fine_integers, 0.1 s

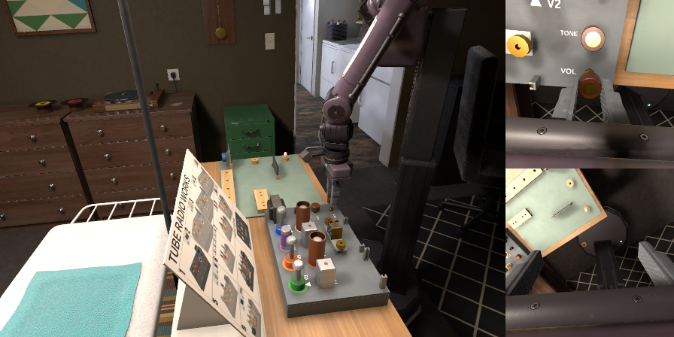R 436 88 574, 0 0 -100, 0 -100 0, 110. L 136 460 91, -1 -1 -100, 47 -88 0, 25. Base. Camera 41 1250 595, 35 -81 -46, -93 -38 -5
43571,8782,57371,31394,15,-25,11000,13625,45990,9098,30441,7591,-100,2451,0,0,0

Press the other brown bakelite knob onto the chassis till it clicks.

43644,8806,57359,31395,24,-16,11000,13653,46044,8749,30470,7570,-119,0,-8,-3,4
